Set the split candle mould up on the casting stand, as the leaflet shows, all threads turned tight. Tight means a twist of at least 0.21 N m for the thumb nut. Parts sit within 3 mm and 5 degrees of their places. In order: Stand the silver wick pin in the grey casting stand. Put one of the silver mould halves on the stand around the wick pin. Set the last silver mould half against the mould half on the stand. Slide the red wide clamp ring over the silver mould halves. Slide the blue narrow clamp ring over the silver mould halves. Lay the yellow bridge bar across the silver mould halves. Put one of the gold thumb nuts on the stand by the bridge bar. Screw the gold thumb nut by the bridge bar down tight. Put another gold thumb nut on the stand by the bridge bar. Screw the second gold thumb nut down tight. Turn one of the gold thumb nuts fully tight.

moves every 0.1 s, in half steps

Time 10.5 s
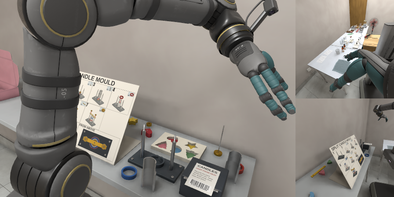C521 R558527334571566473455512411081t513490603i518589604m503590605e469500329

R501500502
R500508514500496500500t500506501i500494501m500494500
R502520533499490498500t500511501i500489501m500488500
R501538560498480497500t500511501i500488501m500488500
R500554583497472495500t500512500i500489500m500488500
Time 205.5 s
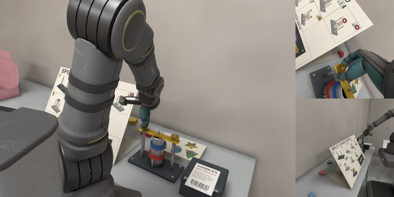C521 R503591421500600500508500600026t512519605i518558606m504558606e486502331

Rt500506500i500495500m500494500
Rt500501499i500499499m500494499
Rt501508498i499493498m500498499
Rt502520494i499485495m500495497
Rt503530489i499479493m500491496
Rt503531487i499478491m500490495
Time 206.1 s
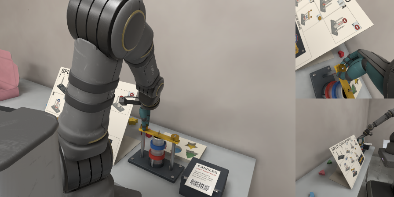C521 R503591421500600500508500600020t512522605i519555606m503554605e486502331

hold
Rt504530488
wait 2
R501498502500514500500
R501498502500528500500
R503498500499538498500
R503498500500538500500
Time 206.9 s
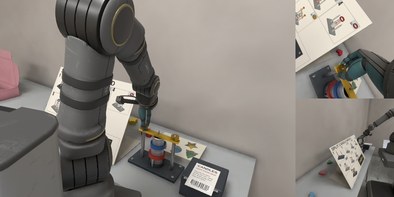C521 R503591421500600500520500598019t510522605i518554605m503554605e481501333

R503500500500528500500
hold
hold
Rt508530488
hold
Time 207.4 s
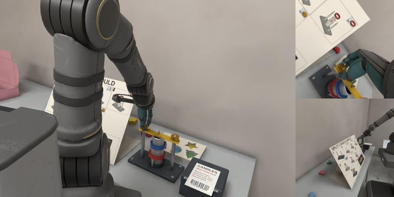C521 R503591421500600500532500595019t509522604i519554605m503554605e477500334

R503498500498502501500
R503498500498514501500
R503498500500526500500
R503498500500536500500
R503498500500538500500t509530487
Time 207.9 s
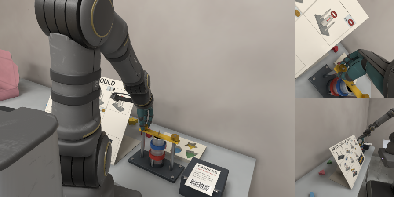C521 R503591421500600499543501590019t510522604i519554605m503554605e474500335

R503498500500528500500
hold
hold
hold
hold
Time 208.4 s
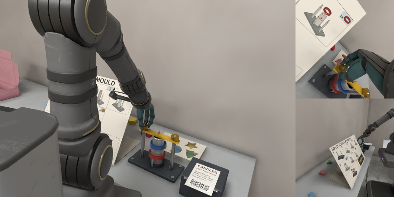C521 R503591421500600499553501585019t509522604i519554605m503554605e472500336

R500498500500516500500t511531487m501490496
R500498500500528500500
R500498500500538500500
R501498502500540500500
R501498502500530500500
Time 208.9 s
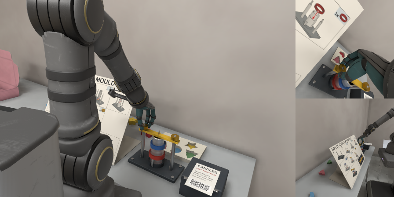C521 R503591421500600499568501574019t509522604i519554605m504554605e470500337

hold
Rt513531487i498479491
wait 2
Rt508516495i498489496m500495498
Rt499500500i499500500m500501500
Rt500499500i499501500
